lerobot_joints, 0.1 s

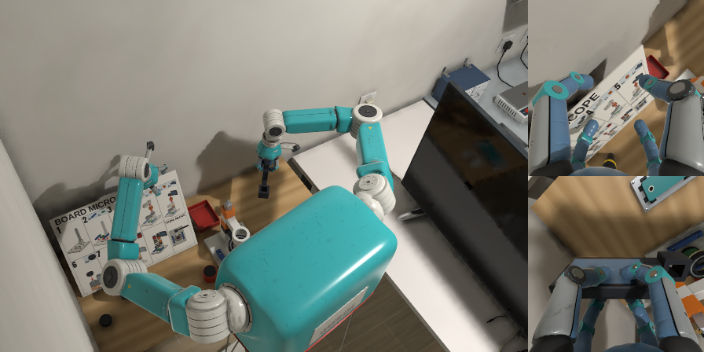R joints 63 61 -64 106 81 -85 -35, 451 -267 1002, 3 1 -100, -3 100 1, 22, tips 0 -17 123, 17 0 122, 0 19 122, -18 0 123. L joints 56 26 -25 89 54 -93 129, 574 113 1089, 34 -37 -87, -18 -93 32, 71, tips 0 43 123, 42 0 123, 0 -42 123, -43 0 123. Torso joints 543. Base. Camera -352 557 2414, 43 -44 -79, -64 -76 8
{"right_j1.pos": 63.4, "right_j2.pos": 60.6, "right_j3.pos": -63.9, "right_j4.pos": 105.9, "right_j5.pos": 81.4, "right_j6.pos": -85.4, "right_j7.pos": -34.7, "right_grip.pos": 17, "right_thumb_x.pos": 0.0, "right_thumb_y.pos": -16.7, "right_thumb_z.pos": 122.7, "right_index_x.pos": 17.5, "right_index_y.pos": 0.0, "right_index_z.pos": 122.4, "right_middle_x.pos": 0.0, "right_middle_y.pos": 18.6, "right_middle_z.pos": 122.4, "right_ring_x.pos": -18.5, "right_ring_y.pos": 0.0, "right_ring_z.pos": 123.0, "left_j1.pos": 55.8, "left_j2.pos": 25.5, "left_j3.pos": -25.0, "left_j4.pos": 88.5, "left_j5.pos": 53.6, "left_j6.pos": -92.9, "left_j7.pos": 129.2, "left_grip.pos": 57, "left_thumb_x.pos": 0.0, "left_thumb_y.pos": 42.9, "left_thumb_z.pos": 122.8, "left_index_x.pos": 42.4, "left_index_y.pos": 0.0, "left_index_z.pos": 122.9, "left_middle_x.pos": 0.0, "left_middle_y.pos": -41.8, "left_middle_z.pos": 122.6, "left_ring_x.pos": -42.8, "left_ring_y.pos": 0.0, "left_ring_z.pos": 123.1, "t1.pos": 543.3, "forward.pos": 0.0, "left.pos": 0.0, "turn_left.pos": 0.0}

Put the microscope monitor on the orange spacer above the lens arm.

{"right_j1.pos": 67.6, "right_j2.pos": 58.8, "right_j3.pos": -62.4, "right_j4.pos": 108.8, "right_j5.pos": 84.7, "right_j6.pos": -90.1, "right_j7.pos": -20.3, "right_grip.pos": 6, "right_thumb_x.pos": 0.0, "right_thumb_y.pos": 6.3, "right_thumb_z.pos": 108.7, "right_index_x.pos": -13.4, "right_index_y.pos": 0.0, "right_index_z.pos": 100.4, "right_middle_x.pos": 0.0, "right_middle_y.pos": -13.2, "right_middle_z.pos": 100.4, "right_ring_x.pos": 15.5, "right_ring_y.pos": 0.0, "right_ring_z.pos": 99.5, "left_j1.pos": 55.8, "left_j2.pos": 25.5, "left_j3.pos": -25.0, "left_j4.pos": 88.5, "left_j5.pos": 53.5, "left_j6.pos": -92.9, "left_j7.pos": 129.2, "left_grip.pos": 57, "left_thumb_x.pos": 0.0, "left_thumb_y.pos": 43.7, "left_thumb_z.pos": 122.8, "left_index_x.pos": 42.9, "left_index_y.pos": 0.0, "left_index_z.pos": 122.9, "left_middle_x.pos": 0.0, "left_middle_y.pos": -42.2, "left_middle_z.pos": 122.6, "left_ring_x.pos": -43.2, "left_ring_y.pos": 0.0, "left_ring_z.pos": 123.1, "t1.pos": 543.5, "forward.pos": -0.2, "left.pos": 0.0, "turn_left.pos": 0.0}
